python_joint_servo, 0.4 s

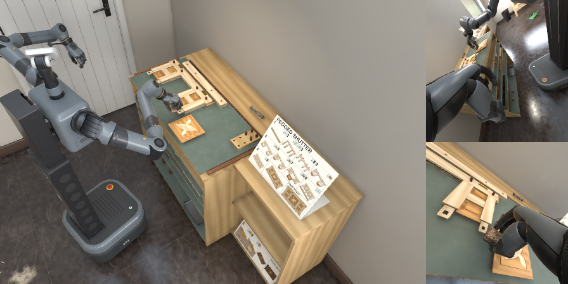R joints 37 47 -45 119 23 -101 85, 566 -173 921, 0 0 -100, 88 -48 0, 24, tips 17 26 123, 25 66 125, 6 66 124, -13 40 58. L joints 67 123 -94 99 -31 76 71, 367 453 1003, 0 0 -100, -17 99 0, 20, tips 17 -21 107, 26 -72 109, 6 -44 75, -13 -40 67. Torso joints 626. Base. Camera -309 -1322 2294, 47 45 -76, 69 -72 0
right.servo_j([0.643, 0.829, -0.794, 2.076, 0.406, -1.760, 1.481])
right.gripper.move(0.024)
right.move_thumb(0.017, 0.026, 0.123)
right.move_index(0.025, 0.066, 0.125)
right.move_middle(0.006, 0.066, 0.124)
right.move_ring(-0.013, 0.040, 0.058)
left.servo_j([1.171, 2.154, -1.635, 1.726, -0.532, 1.318, 1.243])
left.gripper.move(0.020)
left.move_thumb(0.017, -0.021, 0.107)
left.move_index(0.026, -0.072, 0.109)
left.move_middle(0.006, -0.044, 0.075)
left.move_ring(-0.013, -0.040, 0.067)
torso.move(0.626)
base.move(0.000, 0.000, 0.000)

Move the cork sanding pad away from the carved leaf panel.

right.servo_j([0.706, 0.863, -0.725, 1.806, 0.487, -1.555, 1.298])
right.gripper.move(0.009)
right.move_thumb(0.019, 0.050, 0.115)
right.move_index(0.024, 0.053, 0.121)
right.move_middle(0.006, 0.054, 0.119)
right.move_ring(-0.013, 0.041, 0.058)
left.servo_j([1.171, 2.154, -1.634, 1.726, -0.533, 1.319, 1.244])
left.move_index(0.026, -0.071, 0.109)
left.move_middle(0.006, -0.043, 0.074)
left.move_ring(-0.013, -0.041, 0.067)
